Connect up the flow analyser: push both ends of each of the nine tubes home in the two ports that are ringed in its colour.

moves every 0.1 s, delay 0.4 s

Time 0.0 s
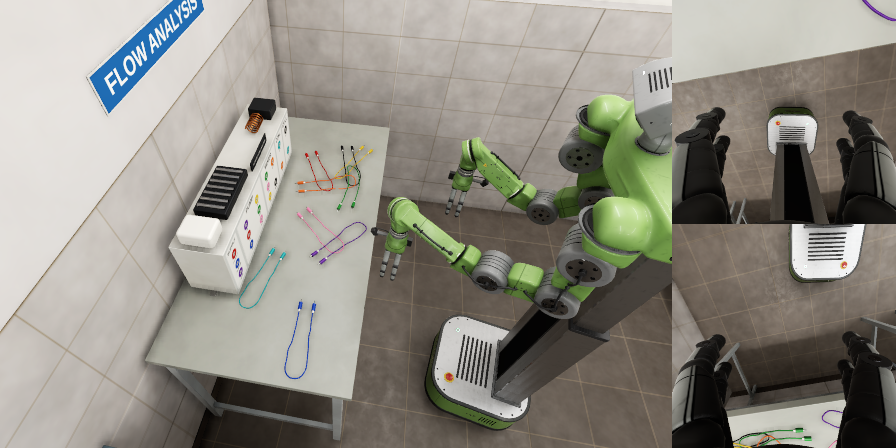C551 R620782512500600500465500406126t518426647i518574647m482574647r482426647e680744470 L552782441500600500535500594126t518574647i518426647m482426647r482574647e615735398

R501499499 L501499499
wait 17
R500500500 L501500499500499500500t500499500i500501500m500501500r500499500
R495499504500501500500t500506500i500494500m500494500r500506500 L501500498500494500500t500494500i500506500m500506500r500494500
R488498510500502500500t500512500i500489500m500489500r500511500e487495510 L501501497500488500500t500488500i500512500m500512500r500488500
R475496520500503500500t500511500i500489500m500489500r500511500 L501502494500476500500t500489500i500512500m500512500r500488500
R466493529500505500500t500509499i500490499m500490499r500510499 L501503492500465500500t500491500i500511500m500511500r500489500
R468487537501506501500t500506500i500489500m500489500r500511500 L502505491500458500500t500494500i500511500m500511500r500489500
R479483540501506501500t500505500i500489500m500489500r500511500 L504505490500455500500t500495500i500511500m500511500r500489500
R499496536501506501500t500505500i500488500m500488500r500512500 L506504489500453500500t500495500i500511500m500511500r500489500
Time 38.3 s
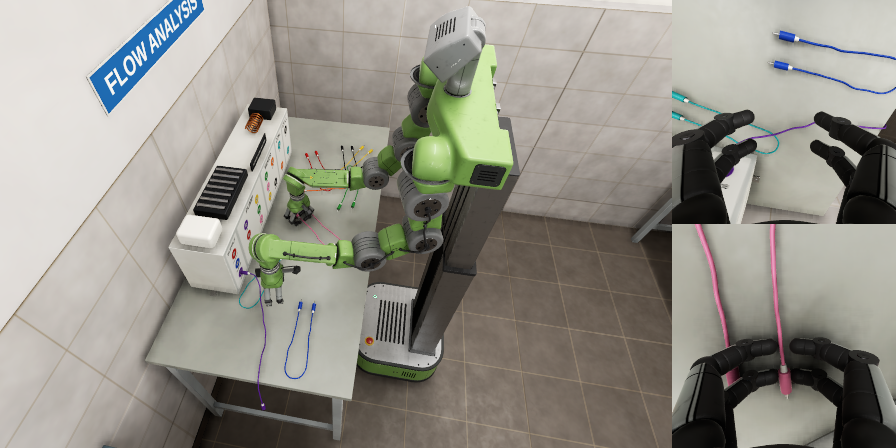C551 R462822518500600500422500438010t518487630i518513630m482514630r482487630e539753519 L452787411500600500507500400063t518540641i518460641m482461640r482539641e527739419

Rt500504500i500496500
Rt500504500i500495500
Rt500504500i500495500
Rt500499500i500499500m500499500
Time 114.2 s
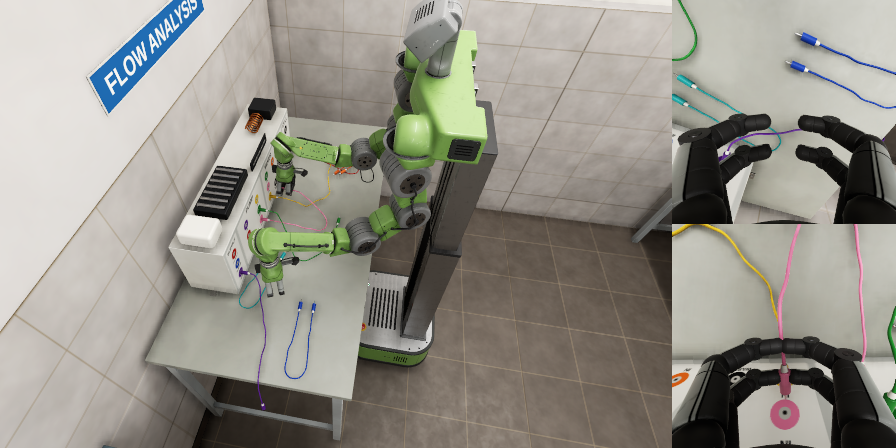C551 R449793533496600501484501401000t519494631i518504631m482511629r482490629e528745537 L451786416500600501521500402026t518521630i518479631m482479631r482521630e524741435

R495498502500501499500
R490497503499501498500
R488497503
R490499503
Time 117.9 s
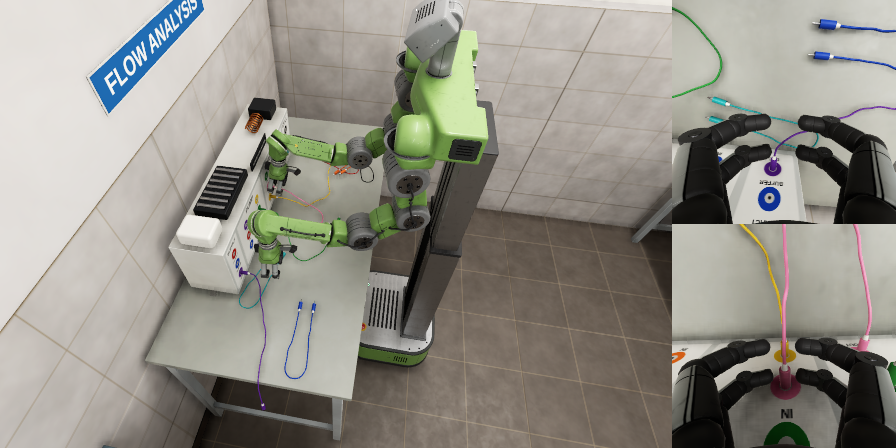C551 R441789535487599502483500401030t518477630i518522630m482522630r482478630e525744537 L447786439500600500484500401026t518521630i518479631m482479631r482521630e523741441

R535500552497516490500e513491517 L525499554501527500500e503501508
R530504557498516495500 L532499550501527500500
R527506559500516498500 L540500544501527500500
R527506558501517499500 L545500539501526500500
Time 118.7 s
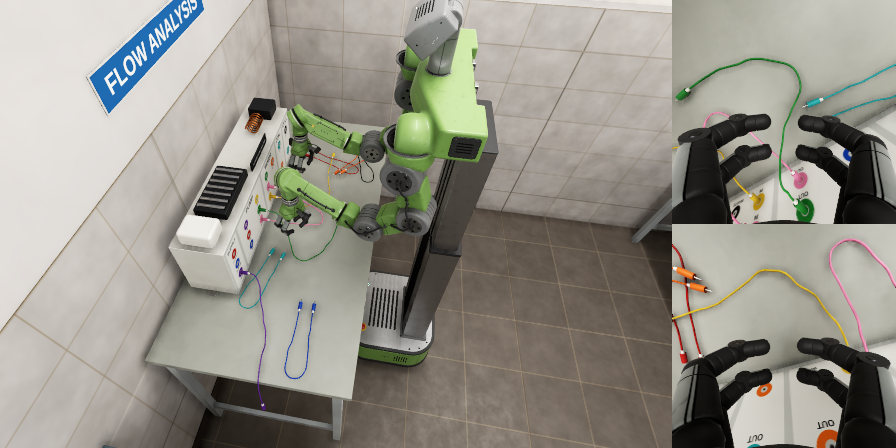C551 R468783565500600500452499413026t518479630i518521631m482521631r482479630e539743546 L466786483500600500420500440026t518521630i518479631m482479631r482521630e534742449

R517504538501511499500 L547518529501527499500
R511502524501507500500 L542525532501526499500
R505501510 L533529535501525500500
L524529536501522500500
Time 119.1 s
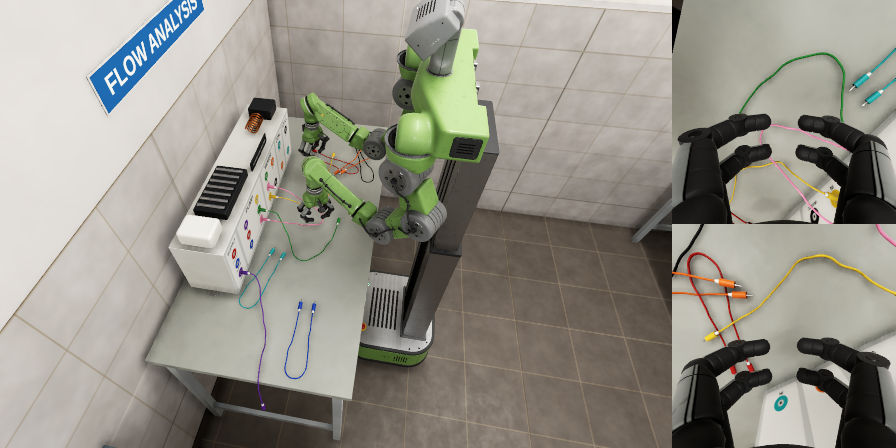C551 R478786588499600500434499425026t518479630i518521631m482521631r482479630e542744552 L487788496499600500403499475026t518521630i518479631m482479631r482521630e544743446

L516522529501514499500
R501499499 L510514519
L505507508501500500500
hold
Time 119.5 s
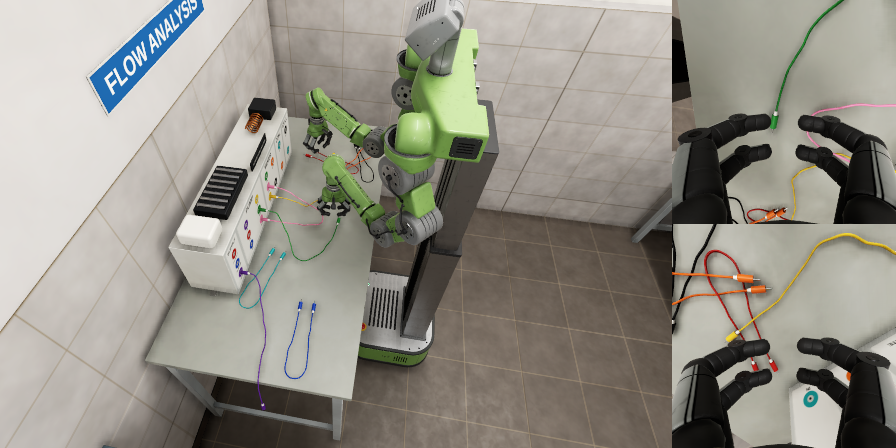C551 R480786595499600500429500430026t518479630i518521631m482521631r482479630e543744554 L501799510499600500401500511026t518521630i518479631m482479631r482521630e545747447

hold
hold
L500499499
hold
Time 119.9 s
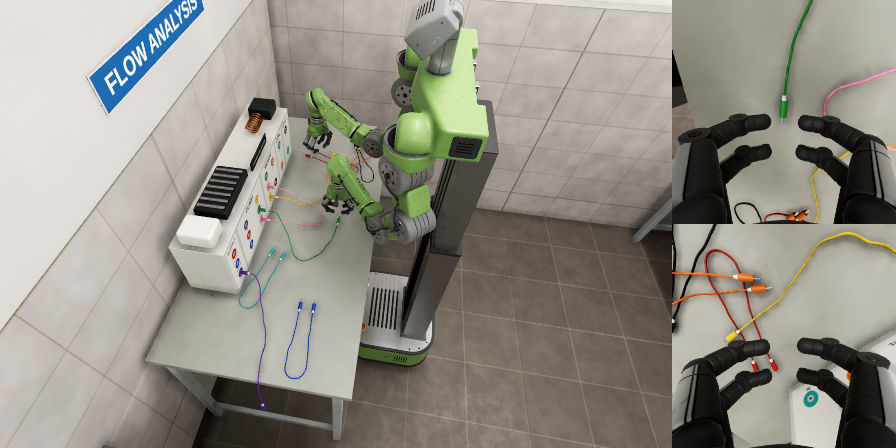C551 R480787595500600500429500429026t518479630i518521631m482521631r482479630e543744553 L504803516500600500401500516026t518521630i518479631m482479631r482521630e544748450

R500499498
hold
R501498498
hold
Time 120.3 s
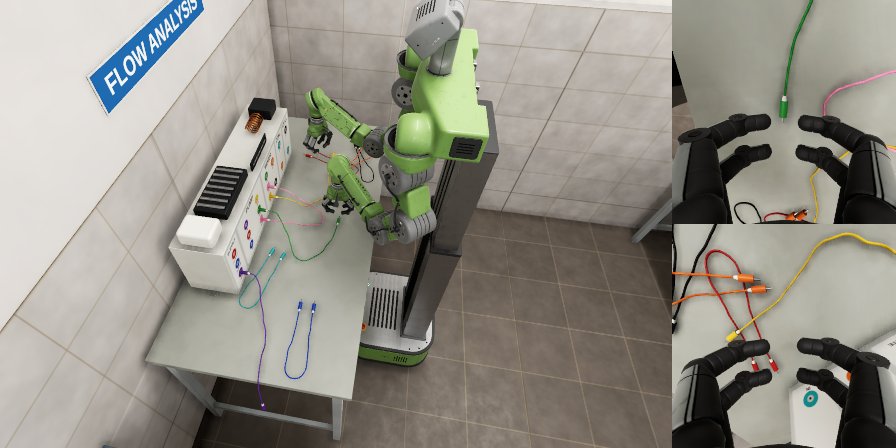C551 R480786595500600500429500429026t518479630i518521631m482521631r482479630e543744553 L504803516500600501401500515026t518521630i518479631m482479631r482521630e544748450

hold
L500504496500501500500
L500510492
L499519487500502500500
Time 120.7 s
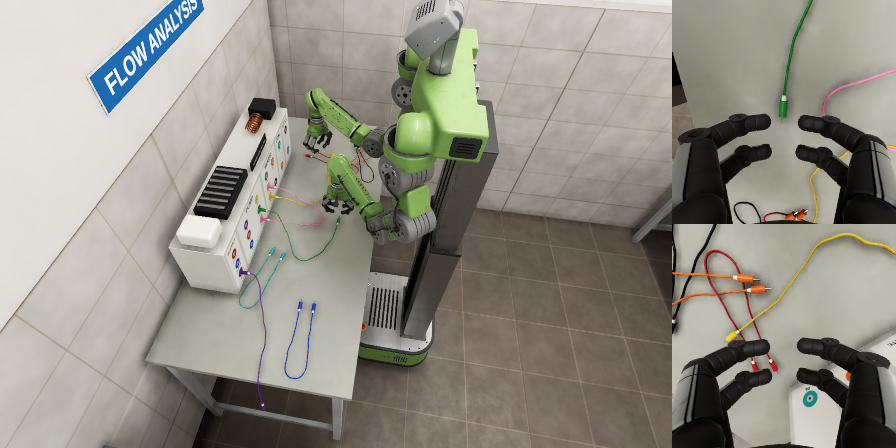C551 R480786594500600500429500429026t518479630i518521631m482521631r482479630e543744553 L504803516500600501401500515026t518521630i518479631m482479631r482521630e544748450

L498526484500503500500
L498531484500503500500
L499531487500503500500
L500525492
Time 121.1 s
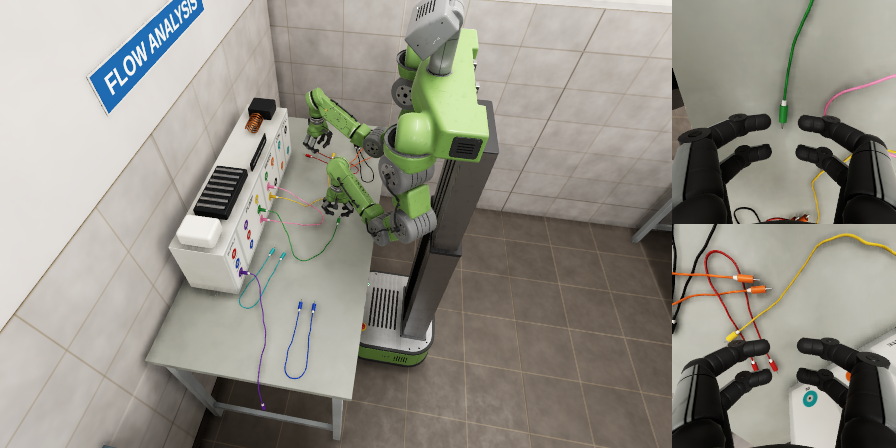C551 R480786594500600500429500429026t518479630i518521631m482521631r482479630e543744553 L503807513500600500401500517026t518521630i518479631m482479631r482521630e545749448

L501517496
L501508498
hold
hold
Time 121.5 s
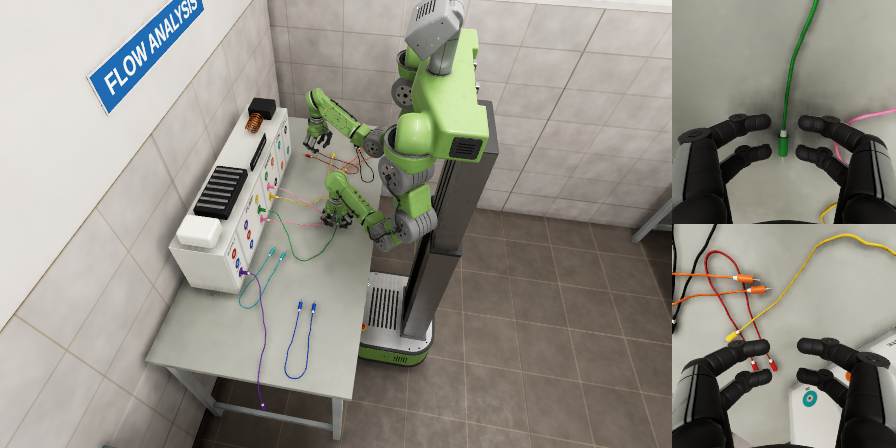C551 R480786594500600500429500429026t518479630i518521631m482521631r482479630e543744553 L503820508501600500402501521026t518521630i518479631m482479631r482521630e546752445

Lt500495500i500505500m500505500r500495500
hold
Li500505500m500505500
Lt500497500i500505500m500505500r500495500
Li500505500m500505500r500495500
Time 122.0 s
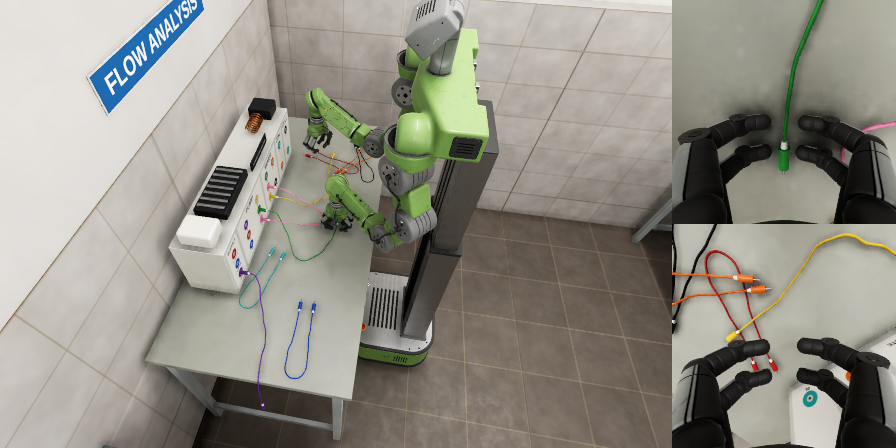C551 R480786594500600500429500429026t518479630i518521631m482521631r482479630e543744553 L503822508501600500402501521025t518521630i518479630m482479631r482521630e546752445

Lt500498500i500505500m500505500
Lt500497500i500505500m500500501r500500501
Lt500496500i500505500m500499500r500501500
Lt500496500i500505500
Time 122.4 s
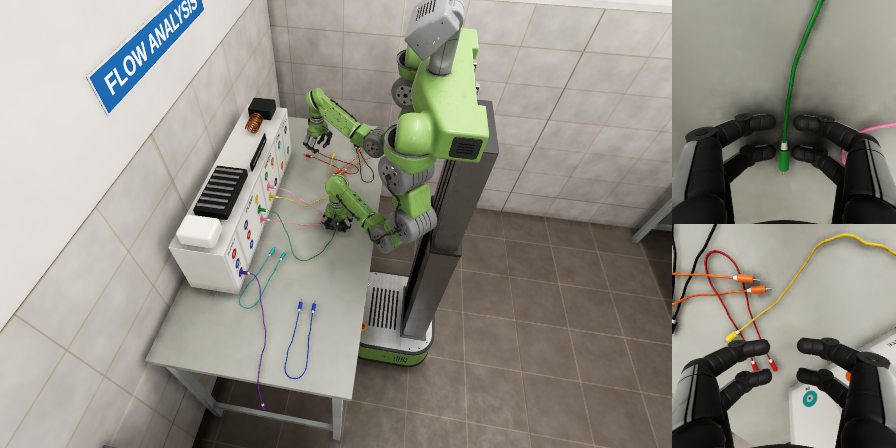C551 R480786594500600500429500429026t518479630i518521631m482521631r482479630e543744553 L503822508501600500402501521013t518515630i518486630m482486630r482515630e546752445

Lt500496500i500505500
Lt500496500i500505500
Lt500496500i500505500
Lt500496500i500506500
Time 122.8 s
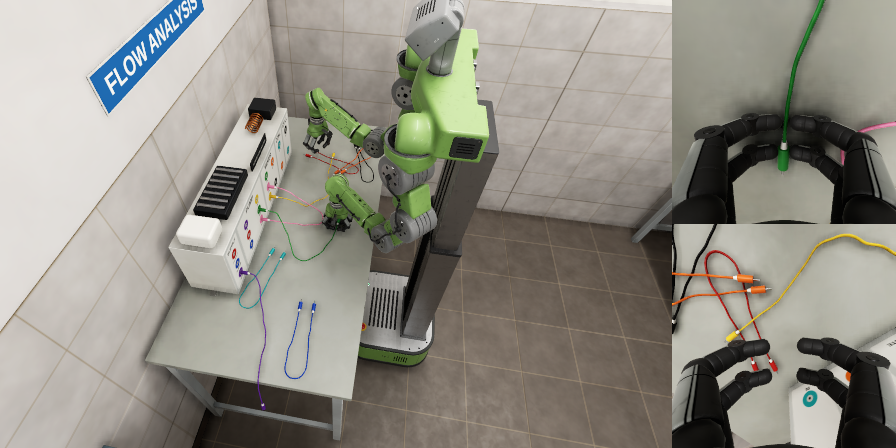C551 R480786594500600500429500429026t518479630i518521631m482521631r482479630e543744553 L503822508501600500402501521004t518511630i518491630m482486631r482514631e546752445

Lt500495497i500509495m500508496r500492496
Lt500484487i500524480m500524483r500476484
Lt500475477i500534463m500534469r500466469
Lt500474474i500536458m500536465r500465465
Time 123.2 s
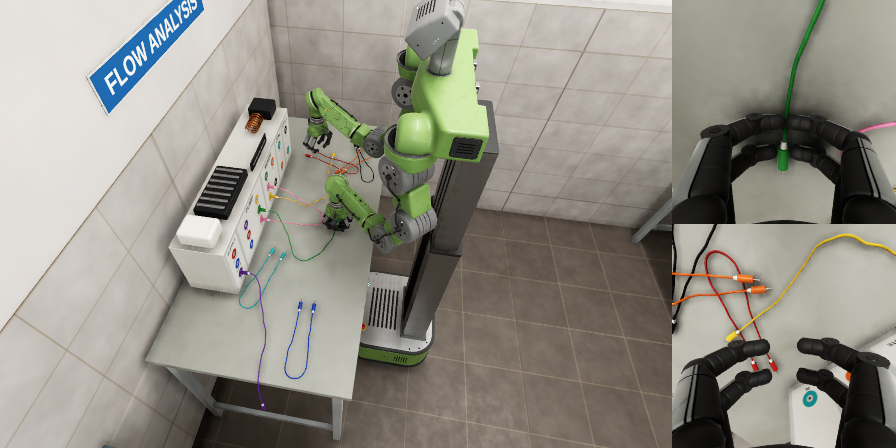C551 R480786594500600500429500429026t518479630i518521631m482521631r482479630e543744553 L503822508501600500402501521000t518509632i518494632m482486631r482515631e546752445

Lt500476477i500534461m500535467r500465467
Lt500477480i500534464r500465468
Lt500477479i500535463
Lt499476478i500537461m500536467r500463467
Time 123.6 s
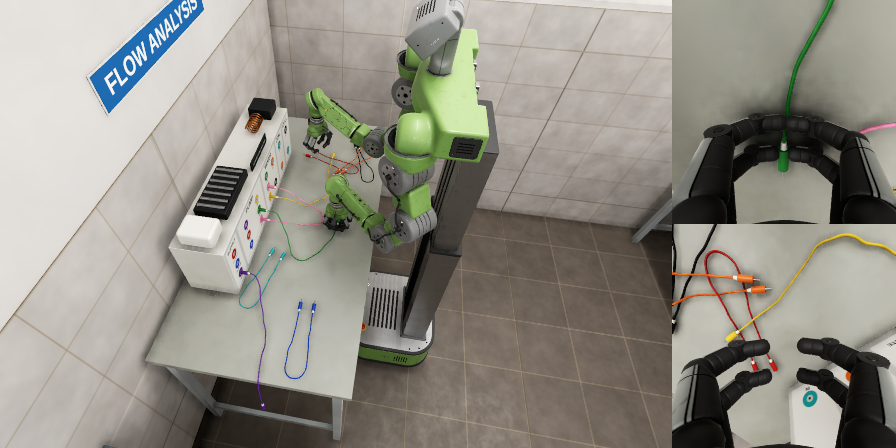C551 R480786594500600500429500429026t518479630i518521631m482521631r482479630e543744553 L503822508501600500402501521000t518505628i518497629m482489628r482511628e546752445

Lt498475476i500539458m500537466r500462466
Li500539457
Lt500473474m500538464
Lt502472476r500462464
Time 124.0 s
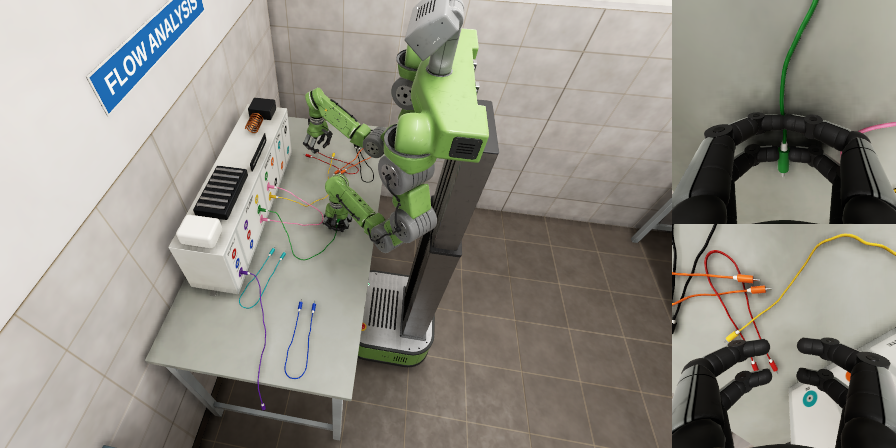C551 R480786594500600500429500429026t518479630i518521631m482521631r482479630e543744553 L503822508501600500402501521000t519505629i518495631m482489628r482511628e546752445

L500495500i500537458
L500488499t501471475i500537457
L499475500500495501500t500471473i500538456
L498461501500489500500
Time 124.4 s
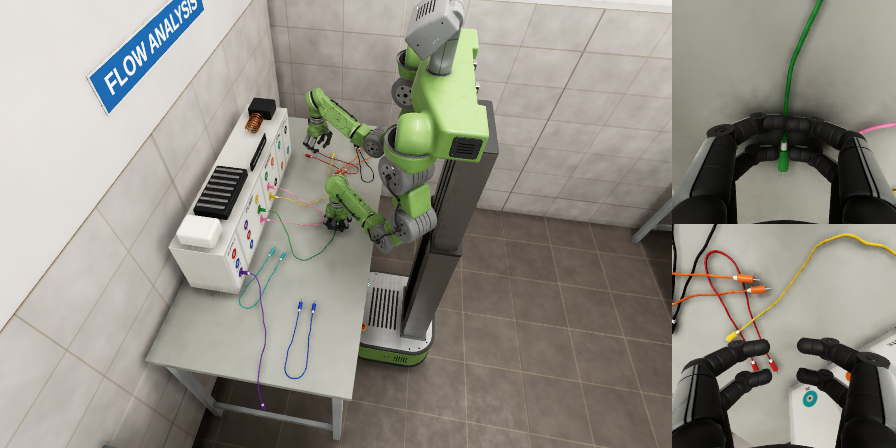C551 R480786594500600500429500429026t518479630i518521631m482521631r482479630e543744553 L503822508501600500402501521000t518507630i518497631m482489629r482511629e546752445

L493453504501479500500i500538455r500462463
L485452507501470500500
L476457512501464500500
L468463517501462500500
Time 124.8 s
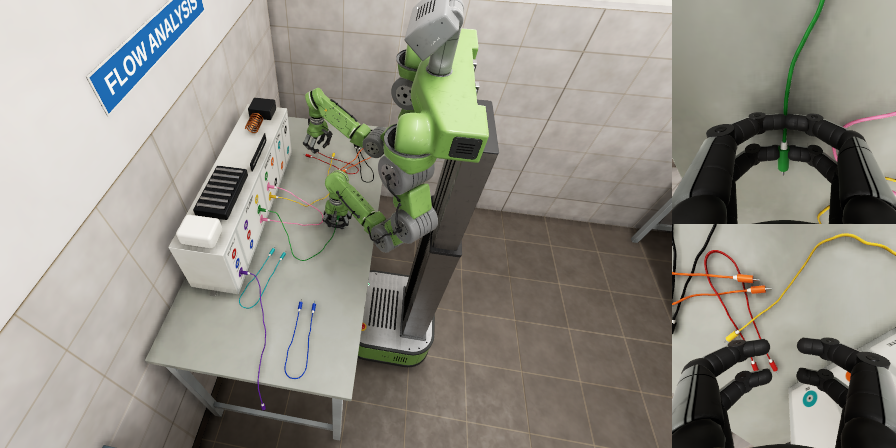C551 R480786594500600500429500429026t518479630i518521631m482521631r482479630e543744553 L502812508500600500401500514000t519506631i518496632m482489630r482511630e546751445

L463470520501462500500
L460473522501462500500
L460475523501462501500
L459476523501462501500
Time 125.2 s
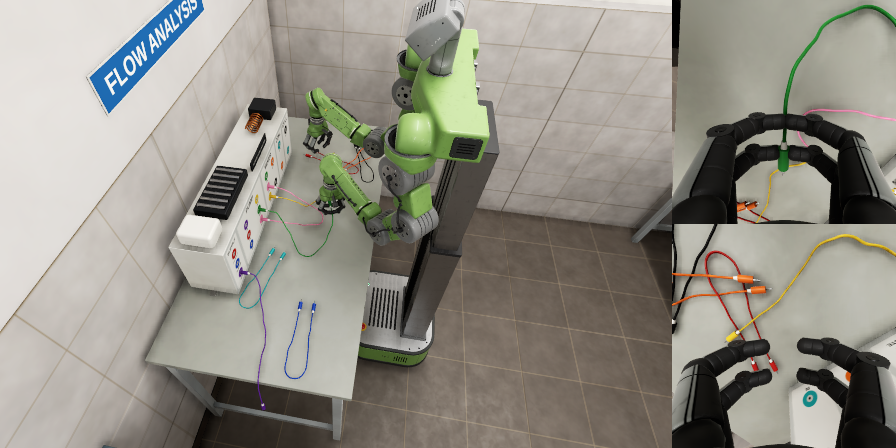C551 R480786594499600500429500429026t518479630i518521631m482521631r482479630e543744553 L493795513499600502406500467000t519506631i518496632m482489630r482511630e540747452

L458476522500463501500
L457476522500463501500
L456481521501467502500
L455490517501475502500
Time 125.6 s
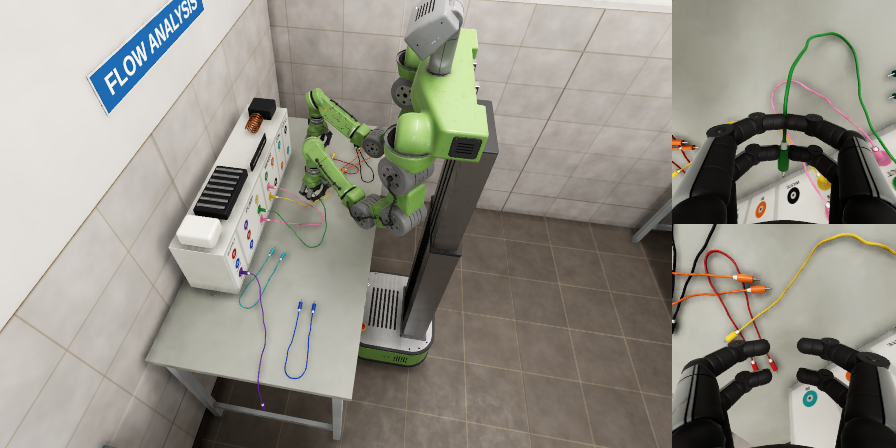C551 R480786594500600500429500429026t518479630i518521631m482521631r482479630e543744553 L476784523498600502437500422000t519506631i518496632m482489630r482511630e527742466

L461498511501485501500
L473502505
R501499498 L486504501
hold
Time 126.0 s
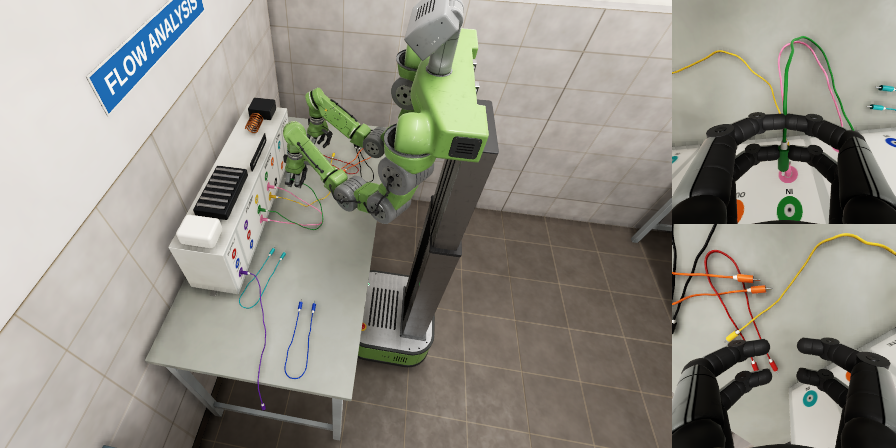C551 R480786594499600500429500429026t518479630i518521631m482521631r482479630e543744553 L457777531496600500479500402000t519506631i518496632m482489630r482511630e512734478

hold
L502499499i500538454
L501499499500500501500
hold
